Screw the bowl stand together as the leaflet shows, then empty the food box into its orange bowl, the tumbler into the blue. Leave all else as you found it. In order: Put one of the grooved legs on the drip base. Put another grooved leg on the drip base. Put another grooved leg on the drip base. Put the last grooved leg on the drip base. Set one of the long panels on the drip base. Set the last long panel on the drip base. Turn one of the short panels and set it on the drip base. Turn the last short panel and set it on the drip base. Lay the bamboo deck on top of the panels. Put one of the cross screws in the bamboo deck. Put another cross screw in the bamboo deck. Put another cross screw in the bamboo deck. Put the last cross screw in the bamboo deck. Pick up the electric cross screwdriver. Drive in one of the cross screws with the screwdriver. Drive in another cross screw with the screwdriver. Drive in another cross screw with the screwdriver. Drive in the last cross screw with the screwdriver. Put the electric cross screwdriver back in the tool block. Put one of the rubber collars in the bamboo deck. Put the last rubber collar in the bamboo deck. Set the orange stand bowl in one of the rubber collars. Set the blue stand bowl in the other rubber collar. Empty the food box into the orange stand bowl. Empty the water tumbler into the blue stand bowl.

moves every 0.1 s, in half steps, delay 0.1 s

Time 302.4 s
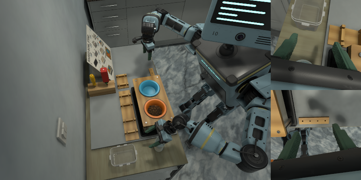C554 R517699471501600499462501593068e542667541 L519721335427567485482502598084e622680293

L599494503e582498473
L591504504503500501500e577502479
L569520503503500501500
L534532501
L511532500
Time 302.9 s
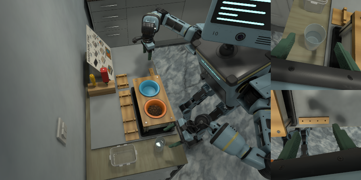C554 R517699471501600499462501593068e542667541 L540721335426566488483499599084e638681288

hold
L500504500
hold
hold
L487514498
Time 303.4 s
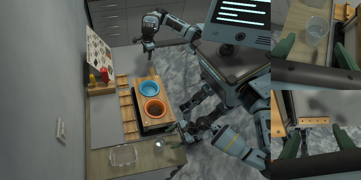C554 R517699471501600499462501593068e542667541 L542726335426566488483499599084e639683288

L473526497
L466534495501502502500
L462536494
L461538493500500500500
L461536493
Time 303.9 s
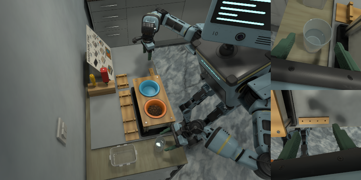C554 R517699470501600499462501593068e542667541 L534733334426566489484499599084e634686290

L464532494e473508508
L470526494
L484514497
hold
L500500500
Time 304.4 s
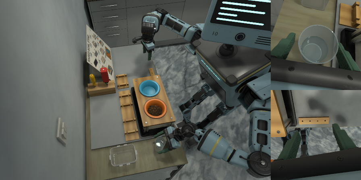C554 R517699470501600499462501593068e542667541 L526740333426566488483499599084e628689292

L500498500500500500460
L500500500500500500460
L500500500500500500460
L500500500500500500460
L500500500500500500490
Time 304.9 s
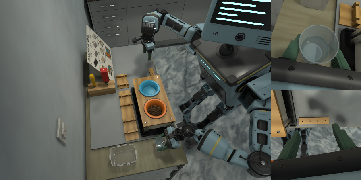C554 R517699471501600499462501593068e542667541 L526740333426566489483499599055e628689292

L500500500500500500490
L500496500500500500490
L500478500
L500454500
L500426500
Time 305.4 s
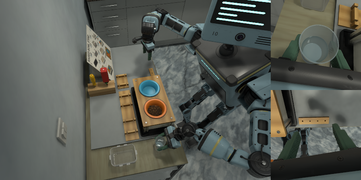C554 R517699470501600499462501593068e542667541 L527737333426566489484498599055e628688292

L501404502e502454495
L500394506e499446496
L501396515501500497500e492450501
L501406538504500494500e474452509
L501414561506500494500
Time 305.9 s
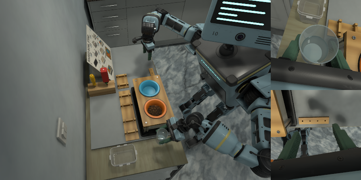C554 R517699470501600499462501593068e542667541 L527711335427567489484498599055e628677291

L500440585509500490500
L501460599511500488500
L500474608511500488500e425470539
L500480608511500488500e425470546
L502486607511500488500e427474551
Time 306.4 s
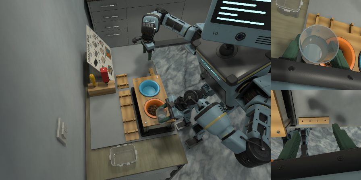C554 R517699470501600499462501593068e542666541 L528699360434575495483492598055e612667298

L503486609511500488500e427478558
L503482609511500488500e431476563
L503484611512502487500e435478568
L501482610511502488500
L502486607511500488500
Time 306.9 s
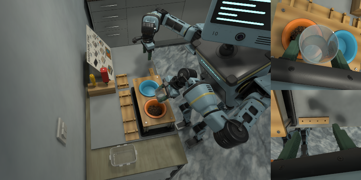C554 R517699470501600499462501593068e542667541 L530695389444583503482484597055e593661315

L502482607513500489500
L502484607512500487500
L503484609511500488500e458486585
L503488605511500488500e467486580
L503512592509502490500e470502572
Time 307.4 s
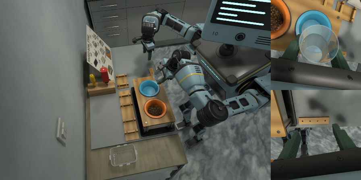C554 R517699471501600499462501593068e542667541 L531691421456589512479477595055e578656341

L501540570508502493500e477520549
L500550536
L501544508502500499500
L502524499
hold
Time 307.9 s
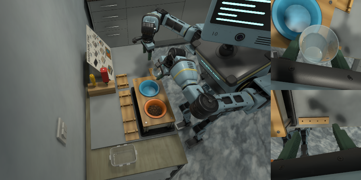C554 R517699470501600499462501593068e542667541 L531701431459590516479474594055e574662347

hold
hold
L500502500504500494500
L500502500510500486500
L501504502516500479500
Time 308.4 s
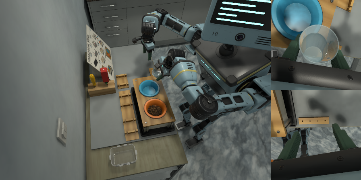C554 R517699471501600499462501593068e542667541 L532701431462591517478473594055e574662347

L503506503521500476500
L504508505523500475500
L504508505521500476500
L503508503516500479500
L503506501514500485500
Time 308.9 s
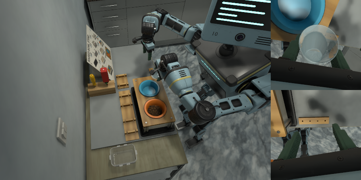C554 R517699470501600499462501593068e542667541 L532703432482592534471462588055e574671344

L503506501512500487500
L503506501512500485500
L503506501512500485500
L501506502512500485500
L501506502514500485500
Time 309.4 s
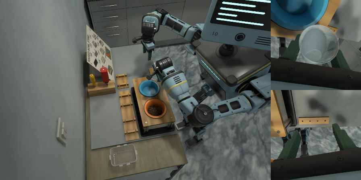C554 R517699471501600499462501593068e542667541 L533705432495590544465457583055e574677344

L503506501514500485500
L502506499512500487500
L500508500512500487500
L500508500512500485500
L500508500512500485500e502514499
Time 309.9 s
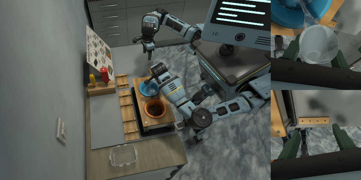C554 R517699471501600499462501593068e542667541 L533707432507584554459453578055e574683343

L500508500512500485500
L500508500512500485500
L500508500514500485500
L500508500514500486500
L499508498512500487500
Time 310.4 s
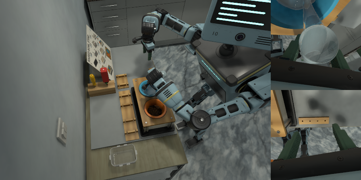C554 R517699471501600499462501593068e542667541 L533709432519574564452450572055e575690344

L499508498512500485500
L497506499512500485500
L498504501512500485500
L499500498512500485500
L499500498512500485500
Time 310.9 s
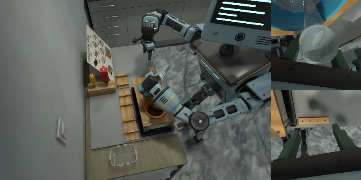C554 R517699471501600499462501593068e542667541 L532710432528565571446450567055e575694345

L497498499512500485500
L497498499512500487500
L497496499514500486500
L497496497514500485500
L497496497512500485500
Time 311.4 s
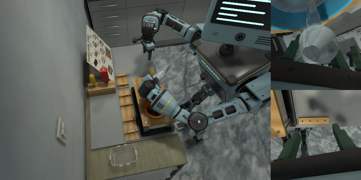C554 R517699471501600499462501593068e542667541 L532709431537550578438450561055e576699348

L497494499512500485500
L497494499512500485500
L497494497512500487500
L497494497511500488500
L499496496509500488500
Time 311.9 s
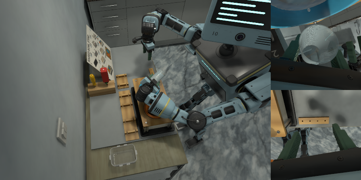C554 R517699471501600499462501593068e542667541 L531708430542537583433452556055e576701350

hold
hold
hold
hold
hold
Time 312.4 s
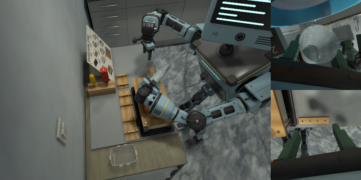C554 R517699471501600499462501593068e542667541 L531707430544533584431453555055e576702351

hold
L501502502496500506500
L503504503489500512500
L504508505484500521500
L506510504480500526500e500476477
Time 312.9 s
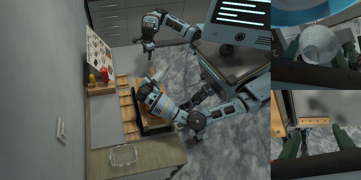C554 R517699471501600499462501593068e542667541 L531708431541540582434452557055e576701350

L506508504476500528500
L506504504474500528500
L503502503474500528500
L503496503475500530500
L503490501475500530500
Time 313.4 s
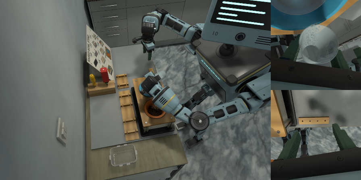C554 R517699471501600499462501593068e542667541 L532710432526567570447450568055e575694345

L503484501475500530500
L500484500475500530500
L500482500475500530500
L500484500476500528500
L499478498476500528500
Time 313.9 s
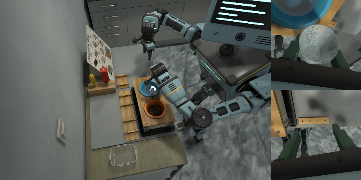C554 R517699471501600499462501593068e542667541 L533705432502587550462454581055e574681343

L499450498480500522500e496436508
L500422489486500515500e503430501
L498432454486500515500
L496460417483500519500
L495494391482500521500
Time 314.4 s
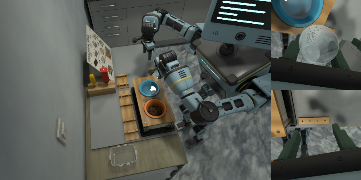C554 R517699471501600499462501593068e542666541 L532692423485592535470462587055e577666338

L495510385481500524500
L494518383479500524500
L494518383479500524500e553498422
L495518385479500524500
L496518382479498524500
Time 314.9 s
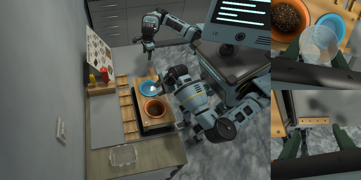C554 R517699471501600499462501593068e542667541 L530695394465591520477470593055e587667321

L496518382478498523500
L494518383478500523500
L494516383477500525500e571514443
L497516384479500524500e575514448
L498516386479500524500e580518450
